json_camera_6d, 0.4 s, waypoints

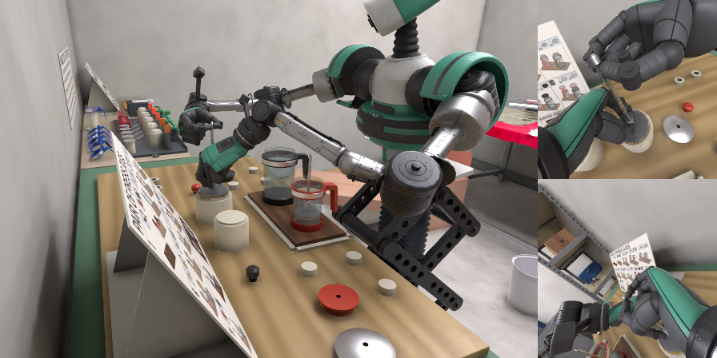R -128 -113 897, 73 40 -55, -67 24 -70, 0, tips 19 34 106, 19 54 108, 7 45 63, -10 43 56, -22 42 51. L -135 3 951, -16 73 66, 92 -13 37, 8, tips 15 -35 124, 24 -58 125, 6 -58 125, -10 -43 56, -22 -42 51. Base. Camera 466, 1 -93 -36
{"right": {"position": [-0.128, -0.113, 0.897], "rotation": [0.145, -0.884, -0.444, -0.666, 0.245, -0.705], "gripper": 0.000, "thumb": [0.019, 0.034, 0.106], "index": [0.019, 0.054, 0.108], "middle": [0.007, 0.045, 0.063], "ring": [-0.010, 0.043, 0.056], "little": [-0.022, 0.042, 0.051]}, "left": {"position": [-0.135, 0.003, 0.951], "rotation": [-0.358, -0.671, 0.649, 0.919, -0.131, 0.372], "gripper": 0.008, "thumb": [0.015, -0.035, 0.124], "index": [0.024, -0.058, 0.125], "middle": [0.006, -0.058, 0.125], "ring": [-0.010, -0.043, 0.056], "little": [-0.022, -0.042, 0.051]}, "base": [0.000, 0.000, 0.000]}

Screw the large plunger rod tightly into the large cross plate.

{"right": {"position": [-0.127, -0.113, 0.897], "rotation": [0.145, -0.884, -0.443, -0.666, 0.244, -0.705], "gripper": 0.015, "thumb": [0.018, 0.026, 0.107], "index": [0.018, 0.066, 0.107], "middle": [0.007, 0.045, 0.069], "ring": [-0.010, 0.041, 0.063], "little": [-0.022, 0.039, 0.056]}, "left": {"position": [-0.135, 0.004, 0.951], "rotation": [-0.359, -0.671, 0.649, 0.919, -0.133, 0.371], "gripper": 0.000, "thumb": [0.017, -0.049, 0.119], "index": [0.022, -0.050, 0.122], "middle": [0.006, -0.052, 0.122], "ring": [-0.010, -0.042, 0.056], "little": [-0.022, -0.042, 0.051]}, "base": [0.000, 0.000, 0.000]}
